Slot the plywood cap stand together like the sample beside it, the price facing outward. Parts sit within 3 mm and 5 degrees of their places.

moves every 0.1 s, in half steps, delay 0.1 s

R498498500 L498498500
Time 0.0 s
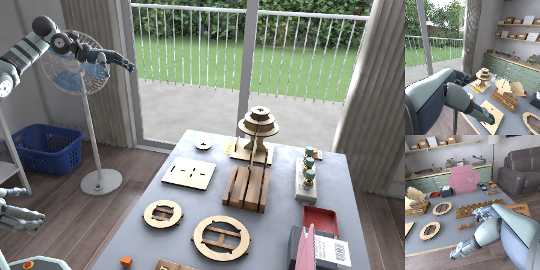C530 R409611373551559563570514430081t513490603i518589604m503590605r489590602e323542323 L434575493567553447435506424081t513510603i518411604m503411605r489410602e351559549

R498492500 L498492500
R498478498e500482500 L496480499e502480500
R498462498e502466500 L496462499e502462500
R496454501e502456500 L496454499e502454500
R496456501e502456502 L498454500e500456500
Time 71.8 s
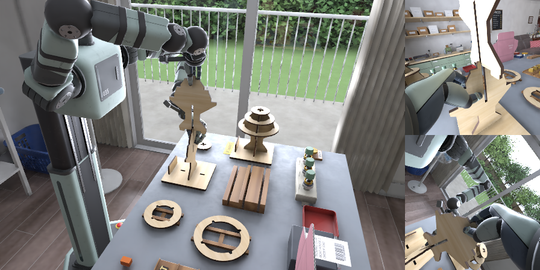C530 R494578477501598518497482598000t514534603i517549606m504545605r489541602e436520411 L498637482493570429409524533000t514468603i519454607m504456604r490459602e488578586

R498550498
R498552498500498502500
R498552498
R497552496500500500500
R497550496
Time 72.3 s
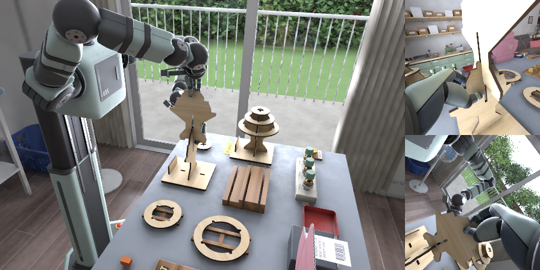C530 R494590478500598518496482598000t514534603i517549606m504545605r489541602e440523412 L498637482493570429409524533000t514468603i519454607m504456604r490459602e488578585

R498546498e518520498
R498530498
hold
hold
hold
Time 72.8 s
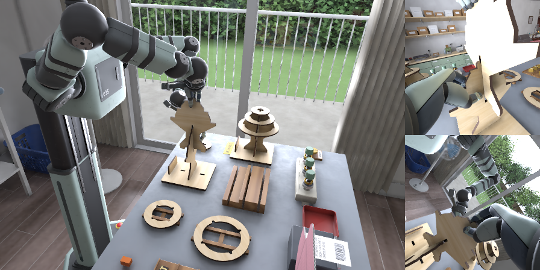C530 R494597477501598518496482598000t514534603i517549606m504545605r489541602e442525411 L498637482493570429409524533000t514468603i519454607m504456604r490459602e488578586

R498504498
R497508496502498502500
R499512496
R499514496
R498514498
R498512498
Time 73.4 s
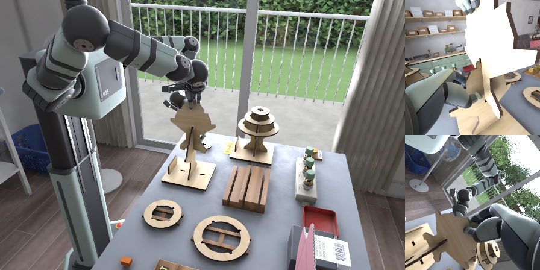C530 R494599477500598519495481598000t514534603i517549606m504545605r489541602e443527411 L498637482493570429409524533000t514468603i519454607m504456604r490459602e488578586

R498512498
R498512498
R498514498
R498514498
R498510498
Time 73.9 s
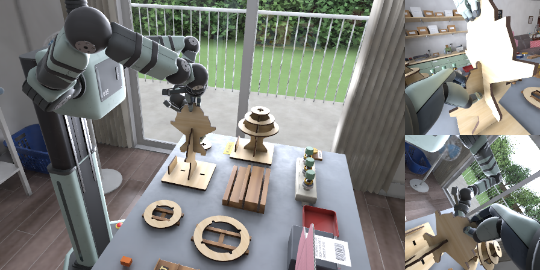C530 R494602477500598519495481598000t514534603i517549606m504545605r489541602e444528411 L498637482493570429409524533000t514468603i519454607m504456604r490459602e488578586

hold
R497504496
hold
hold
R500516498
R500528498
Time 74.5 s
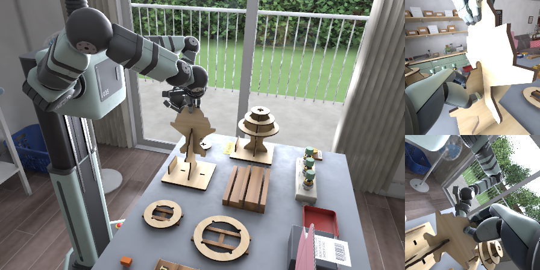C530 R494602477500598519495481598000t514534603i517549606m504545605r489541602e444528411 L498637482493570429409524533000t514468603i519454607m504456604r490459602e488578586

R498534498
R498534498
R498534498
R498536498
R497536496
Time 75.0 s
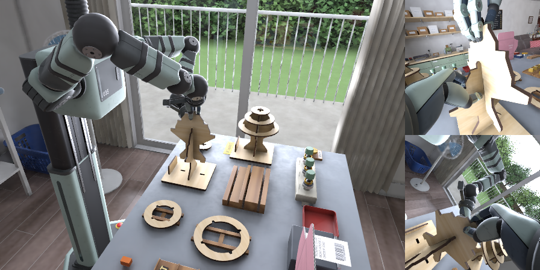C530 R494610477500598519495481598000t514534603i517549606m504545605r489541602e448531412 L498637482493570429409524533000t514468603i519454607m504456604r490459602e488578586

R497532496500502502500
R498522498
hold
hold
hold
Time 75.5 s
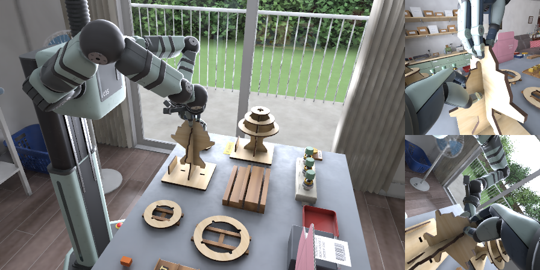C530 R494615477500598520496480598000t514534603i517549606m504545605r489541602e449533412 L498637482493570429409524533000t514468603i519454607m504456604r490459602e488578586

R498504498t500509496i500495498m500497498r500499500
Rt501500500i500499500m500499500r500499500
Rt500499500i500501500m500501500r500501500
R498504498
Rt499499500i500501500m500501500r500502500
R498498498i500501500m500501500r500502500
R498476498t499495500i500505500m500506500r500505500
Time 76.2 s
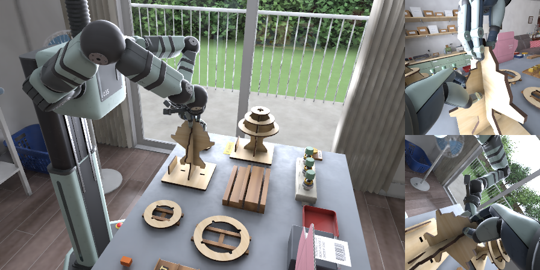C530 R494616477499598519496481598004t515532604i517551607m504547606r489542602e450534412 L498637482493570429409524533000t514468603i519454607m504456604r490459602e488578586

R500456498t498490501i500507499m500509500r500510500
R500452500498504500500t498491501i500505499r501508500 L496508501
R501462504494510499500t499495501i500502499r501509500
R502480510488518500500
R503492516484526501500i501499500r500504500
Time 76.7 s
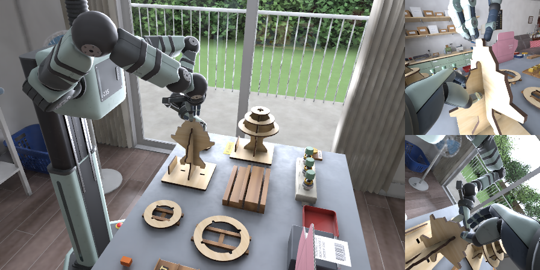C530 R495607478500599516501484599021t513523605i517556605m504555606r490553602e445527414 L498637482493570429409524533000t514468603i519453607m504456605r490459602e488578586

R506498517484530501500
R503500516484528501500
R502500512486522501500
R502498510490516500500
R501498504494510501500
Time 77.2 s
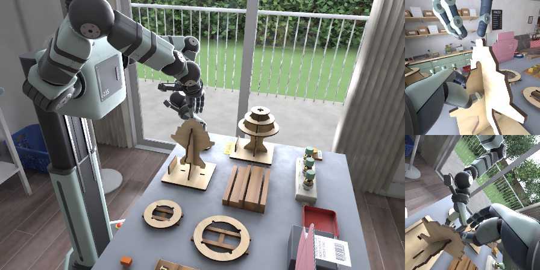C530 R496607481501600502525498597020t513523605i518556605m504556606r490556602e443521422 L498637482493570429409524533000t514468603i519453607m504456605r490459602e488578586

hold
hold
hold
R498510502
R498520502
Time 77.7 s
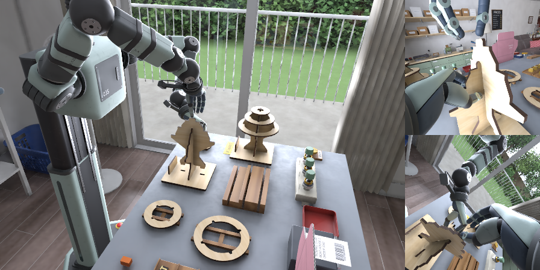C530 R496607482500600500528500596020t513523605i518556605m504556606r490556602e443521423 L498637482493570429409524533000t514468603i519453607m504456605r490459602e488578586

R498526502502498500500
R498530500
R498530498
R498528498
R500522498t499501500
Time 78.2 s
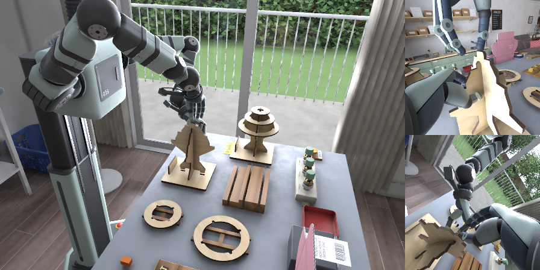C530 R496613482500600501527499596021t513522605i518556605m504556606r490556602e447524423 L498637482493570429409524533000t514468603i519453607m504456605r490459602e488578586

R498518498t499502499
R498514498e509512494
R498516498
hold
Rt499503500
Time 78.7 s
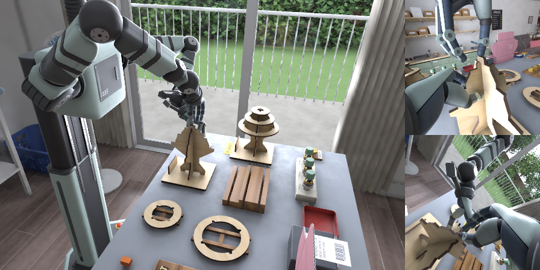C530 R496615482501600501527499596021t513522604i518556605m504556606r490556602e448525423 L498637483493570429409524533000t514468603i519454607m504456605r490459602e488578586

hold
Rt498503500
Lt500488496i499508498m500503499r500502499
R500512498t498504500 L500510498t500496499i500503500m500501500r500501500
R500510498 L500512498t500501500i499500500m500499500r500499500
R500508498 Li500499500
R500506498 Lt499501500m500499500r500499500
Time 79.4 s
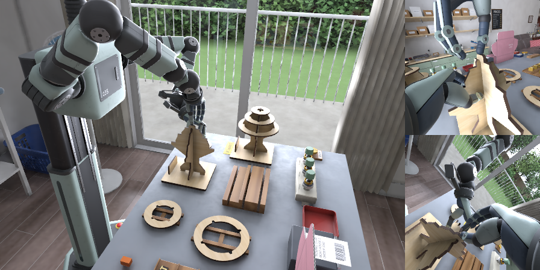C530 R496615482500600500527500596020t513524604i518556605m504556606r490556602e447525423 L498639482492571430409523533004t515470604i519452607m504455605r490458602e488579585

Rt497503500 L498500500i500499500m500499500r500499500
Rt497502500 L496498503t499502500i500497500m500497500r500497500
L500498508t499507500i500490499m500492500r500493500
R498506498 L503496514500498500500t498511500i499485498m500489500r500489500
Rt498500500 L500498512500490500500t498513500i499488498m500487500r500487500
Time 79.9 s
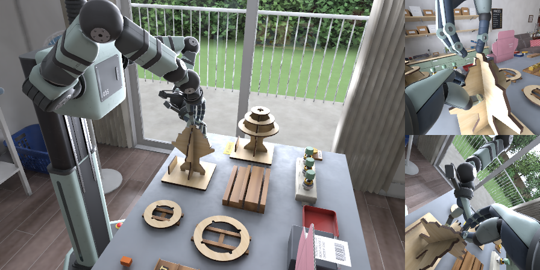C530 R496615482500600501527499596018t512525604i518556605m504556606r490556602e447525423 L498639484493571430408523533017t514475604i519444606m503448605r490451602e487578587

L497498507500484500500t499513500i499490499m500488500r500485500
Rt499499500 L496498499500478498500t499513500i499492500m500488500r500484500
L493498493500474498500t500513500i500491500m500488500r500486500
Rt499499500 L493500493500478500500t500512500i500490500m500488500r500487500
Rt499498500 L495502495500484500500t500511500i500490500m500489500r500489500
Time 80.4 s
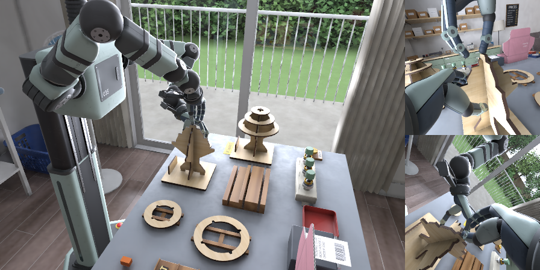C530 R496615482500600501527499596018t512525604i518556605m504556606r490556602e447525423 L498638484506570429404524515053t513495604i518429605m503429605r490429602e488587583

Lt500506500
L496500499500496500500t500502500
hold
Rt499498501
hold
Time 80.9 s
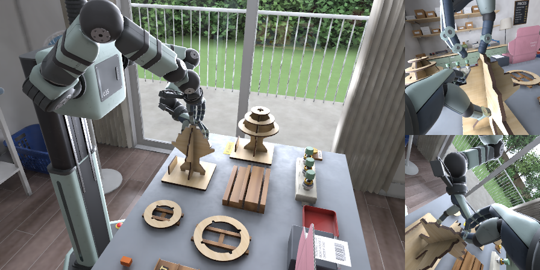C530 R496615482500600501527499596020t512524604i518556605m504556606r490556602e447525423 L498638484509570430403524511066t512500604i518422605m503422605r490422602e488590581

hold
Rt499498500 L497498496500502500500
R498504498 L496494493
Rt499497500 L498494492
L496496493498500498500
L495498495
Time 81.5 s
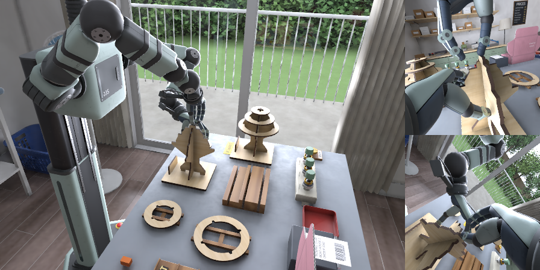C530 R496615482500600501527499596021t513522604i518556605m504556606r490556602e447525423 L498637483509570429404524511066t513500604i518422605m503422605r490422602e489590580

L495500495500500500500
hold
Rt499500501 L497500496
L495500497
Rt499501500 L495500495
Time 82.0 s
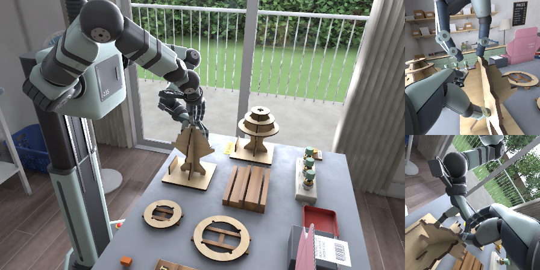C530 R496615482500600501527499596022t512521605i518556605m504556606r490556602e447524423 L497637482509570429404524511066t512500604i518422605m503422605r490422602e489590580

hold
Rt500502499 L498500498
Lt502500501
Rt501503500
R498502498t501503500 Lt503500501
R498506498 L498500502
R498510498 L499500506t503500500
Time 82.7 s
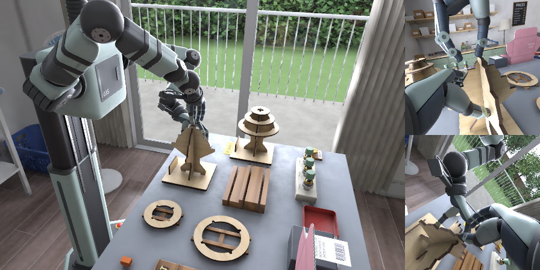C530 R497615482500600501527499596020t512523605i518556605m504556606r490556602e448525422 L497638482509570429404524512065t512499605i518422605m503422605r490422602e489590580

R498514498 L500498510
R498514498 L500498510t500500499
R498514498 L499500506t499500499
R498514498
R498516498 Lt499500500
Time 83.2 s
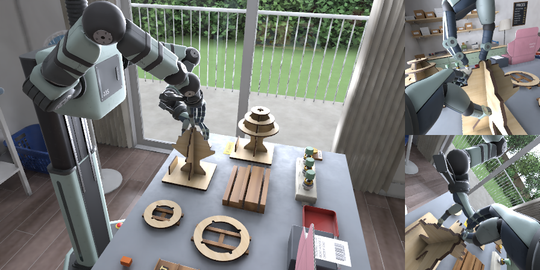C530 R497617482501600501527499596019t512524604i518556605m504556606r490556602e449526423 L498637484509570429404524511065t514499604i518422605m503422605r490422602e488589582

Rt501500500
R498500498
Rt501499500
hold
Rt500499500
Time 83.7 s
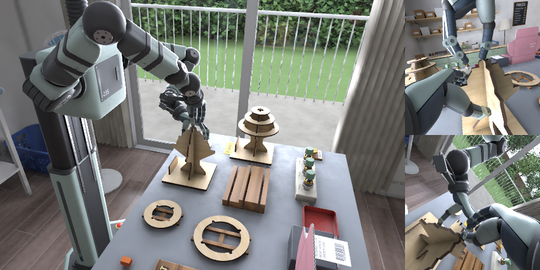C530 R497617482500600501527499596019t513524604i518556605m504556606r490556602e448526423 L498638484509570429404524511065t513499604i518422605m503422605r490422602e488589582

hold
hold
R500476490500502500500t500495501i500503500m500503500r500503500 L500496512501510494500t500496500i500504500m500504500r500504500
R505458476t500490501i500507500m500507500r500507500 L505494525501520485500t500493500i500507500m500507500r500507500
R519478451500504498500t500489500i500510500m500510500r500510500 L505490536500526482500t500490500i500510500m500510500r500510500
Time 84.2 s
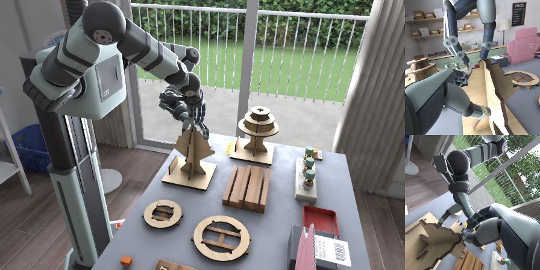C530 R497614481500600501528499596023t513521605i518557605m504557606r490557602e446524421 L499637486508570429405527516062t513498604i518424605m503424605r490424602e486586586

R531514424498504500500t500489500i500511500m500511500r500511500 L506490540502528479500t499489500i500511500m500511500r500511500
R537534411498504500500t500491500i500510500m500510500r500510500 L510490541501530477500t500498500i500501500m500501500r500506500
R542540404498506500500t500494500 L512490540501532477500t500491500i500505500m500502500r500505500
R540540406498506500500 L510490537501532477500t500499500i500502500m500502500r500501500
R538540408498506500500 L506488531501532477500t500496500i500505500m500505500r500503500
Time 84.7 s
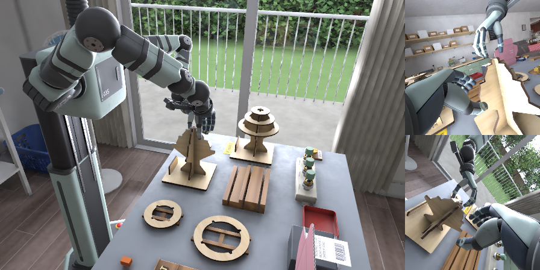C530 R507619460500600499532501595051t513508605i518571606m504571606r490571602e448531413 L502635497502570429420544541041t513486605i518434605m503432605r490435602e476577601

R536538409498506500500 L506486527501530477500t500498500i500503500m500505500
R536538409498504500500 L505486524501530477500t500493499i500504499m500501500
R539538410498504498500 L504486520501532477500t501484497i500509498m500503499
R537542413498506498500 L504486518502532479500t500499500i500501500m500501500
R535548419498506500500 L504486518502530479500t500504501i500498501
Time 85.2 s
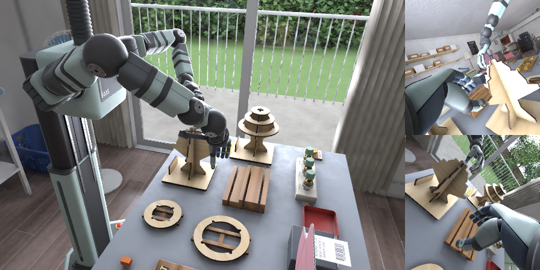C530 R518630436500600498536502593052t513507605i518572606m504572606r490572602e452544406 L503631504497571430446557561024t513476603i518442604m503438605r490437602e470573605

R529554431498504500500 L503486516501530477500
R522562447 L503486516501530477500
R516568460498502500500 L503486516501532477500t500502500i500499500
R510574471 L501488516501532477500
R507572484500502498500 L503486516501530477500
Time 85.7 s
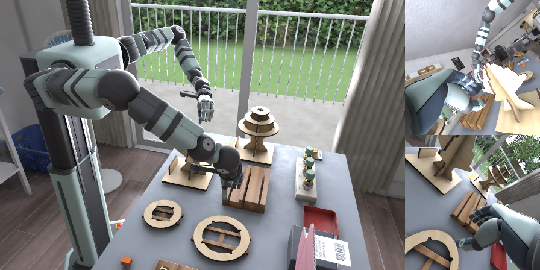C530 R525647420498600496539504592052t513507605i518572606m504572606r490572602e458563405 L505628508492574433479564573033t513483605i518438605m503438605r490437602e471570605

R503562493 L503486516501530477500
R500548498 L501486516502530479500
R496528499 L501488514502528481500
L500490512503522483500
L499494506502512489500
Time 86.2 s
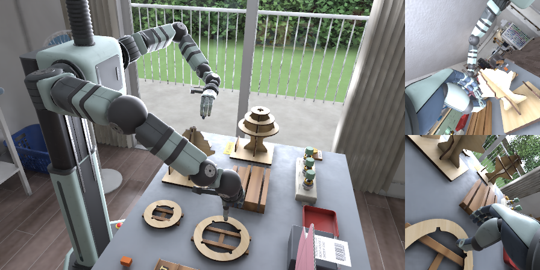C530 R526660418499600496540504592052t513507605i518572606m504572606r490572602e459573406 L506625513489577437511564576033t513483605i518438605m503438605r490437602e474565602

R496498501
L498498498
hold
hold
hold
R498514498500498500500t500503500i500497500m500496500r500496500
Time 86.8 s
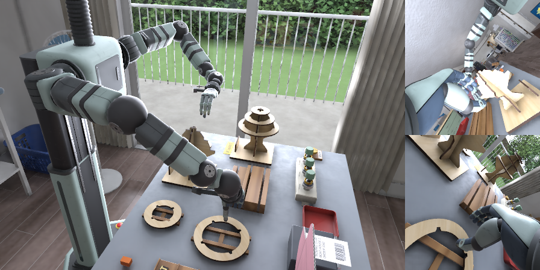C530 R526660418499600496540504592052t513507605i518572606m504572606r490572602e459572406 L506625513489577438516563576033t513483605i518438605m503438605r490437602e474565602

R495528497t500504500i500496500m500495500r500495500
R495530497t500504500i500496500m500495500r500495500
R496524499t500504500i500495500m500494500r500495500
R496520501t500504500i500495500m500494500r500495500
R496516501t500504500i500495500m500494500r500495500
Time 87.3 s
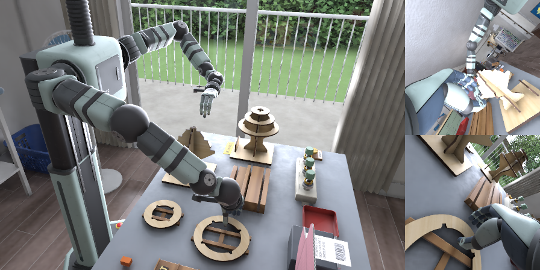C530 R526667418499600496539504592040t513512605i518565606m504564606r490565602e460580407 L506625513489578438516563576033t513483605i518438605m503438605r490437602e474565602

R496508499t500504500i500494500m500494500r500495500
R496502499t500504500i500494500m500494500r500495500
Rt500505500i500494500m500494500r500495500
Rt500505500i500494500m500494500r500495500
Rt500505500i500494500m500494500r500495500
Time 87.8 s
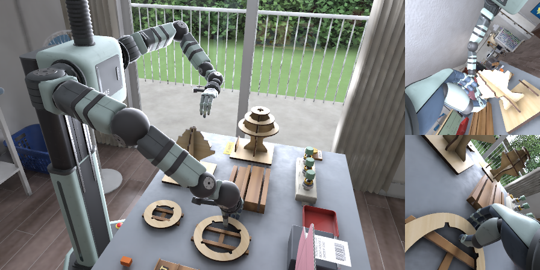C530 R526668418499600496539504592025t513518605i518557606m504555606r490557602e460581407 L506625513489577438516563576033t513483605i518438605m503438605r490437602e474565602

Rt500506500i500494500r500495500
Rt500501500i500494500m500499499r500495500
Rt500507498i499497499m500497498r500494500
Rt501515496i499493497m500494497r500494500
Rt502524492i499490495m500493497
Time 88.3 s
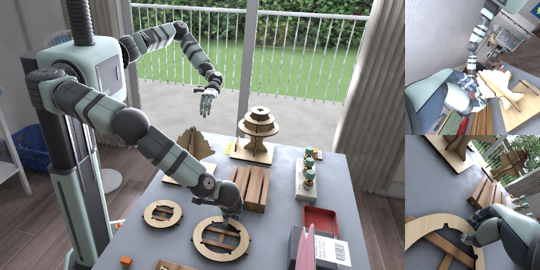C530 R526668418499600496539504592021t513519605i517553606m504553605r490550602e460581407 L506625513489577438516563576033t513483605i518438605m503438605r490437602e474565602

Rt502524492i500488495m500493497r500497499
Rm500493498r500496499
Ri499487496
Rt500522493i499487496
R496498501
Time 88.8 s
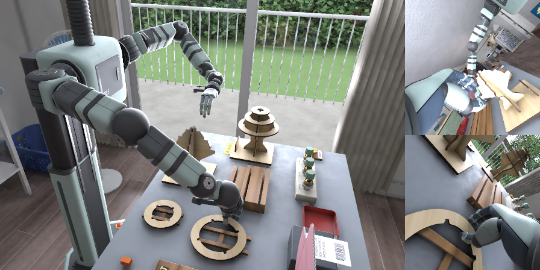C530 R526668418499600496539504592019t514521604i517554605m503552606r489548603e460581407 L506625513489577438516563576033t513483605i518438605m503438605r490437602e474565602

hold
hold
Rt501522493m501493497r501496498
Rt500522493i500490497
Rt499522493
hold
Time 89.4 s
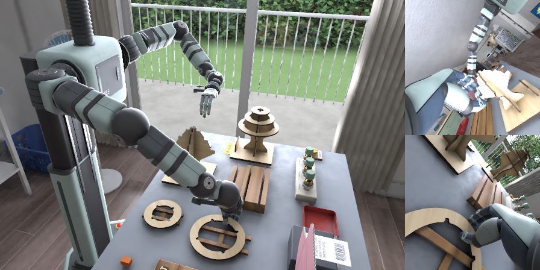C530 R526668418499600496539504592019t515521605i518554606m504552606r490547602e460581407 L506625513489577438516563576033t513483605i518438605m503438605r490437602e474565602

Ri499490497r500497499
hold
hold
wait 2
R496474503
R495448505
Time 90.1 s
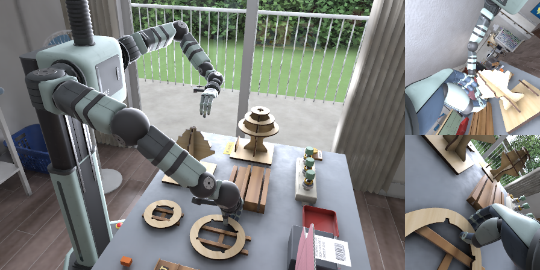C530 R525668418499600496539504592019t515521604i517554606m504552606r489547602e460579407 L506625513489577438516563576033t513483605i518438605m503438605r490437602e474565602

R491424518500508500500
R486412531500514500500
R486404540500516500500e480402494
R486404544500518500500e477412497
R486404544500518500500
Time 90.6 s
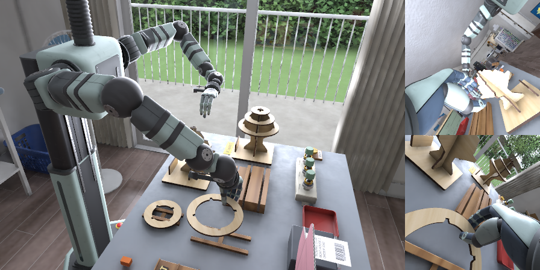C530 R524646425499600496548504588019t515521604i517554606m504552606r489548602e455554404 L506625513489577438516563576033t513483605i518438605m503438605r490437602e474565602

R486404544500518500500
R487408546500518500500
R486410552500518500500
R483418565500520502500
R479432576500520502500
